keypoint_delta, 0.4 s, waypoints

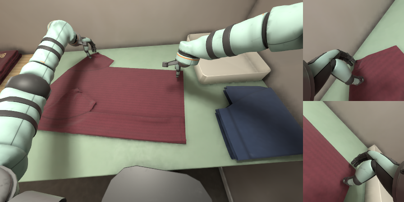R 113 436 441, 0 100 0, 9 0 100, 46, tips 13 10 105, 17 68 106, 4 69 105. L -353 434 596, 0 100 1, -11 1 -99, 45, tips 13 -10 104, 18 -68 105, 3 -68 105. Base. Camera 475, -3 85 53, 100 3 0

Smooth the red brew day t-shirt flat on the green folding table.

R501526501498499495498500504t500500500i500499500m500500500 L501528502500499493501500502t500500500i500500500m500500500 B500500500
